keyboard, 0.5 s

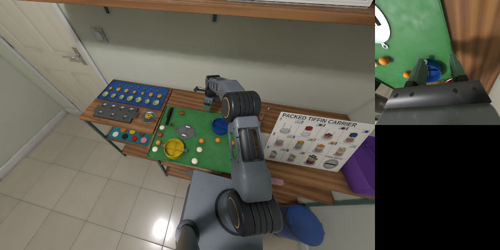R 140 621 588, 1 100 1, 36 -1 93, 50. Base. Head 14 55. Camera 744, 0 82 57, 100 0 0

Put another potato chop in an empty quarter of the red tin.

> a130 f39 w13 e21
